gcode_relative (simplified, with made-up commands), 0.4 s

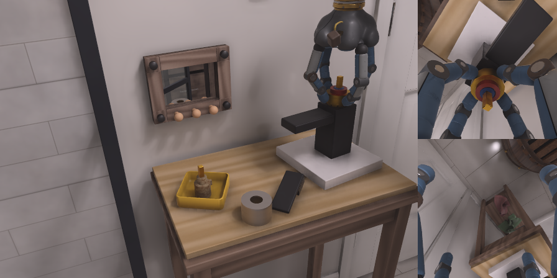R 496 -89 167, 0 0 -100, 0 100 0, 195, tips 0 -110 179, 109 0 179, 0 109 179, -109 0 179. L 640 222 189, 1 0 -100, 23 97 1, 47, tips 0 33 178, 33 0 178, 1 -33 178, -34 0 178. Base. Camera 112 815 485, 79 -39 -46, -48 -88 -7

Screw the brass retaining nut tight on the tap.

T2 G91 G1 X0.2 Y0.6 Z0.5 A-0.1 B0.0 C19.9 S53.3
T2 M100 (thumb) 0.0 8.4 2.2
T2 M100 (index) 8.6 -0.4 2.6
T2 M100 (middle) 0.1 -10.7 3.1
T2 M100 (ring) -8.8 0.5 2.8
